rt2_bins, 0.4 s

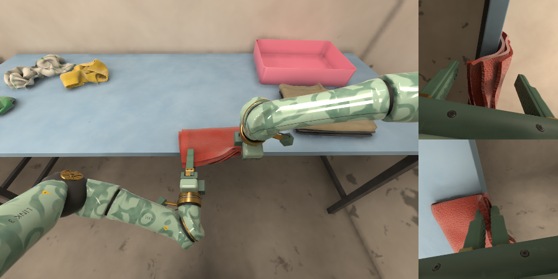R 514 -115 35, 31 -2 -95, -95 -1 -31, 10. L 499 59 -7, 100 2 1, -1 -2 100, 84. Base. Head 0 50. Camera 178 0 487, 64 0 -77, 0 -100 0

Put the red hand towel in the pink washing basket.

0 128 128 128 128 128 128 244 136 128 131 128 128 128 92 128 128 128 128 128
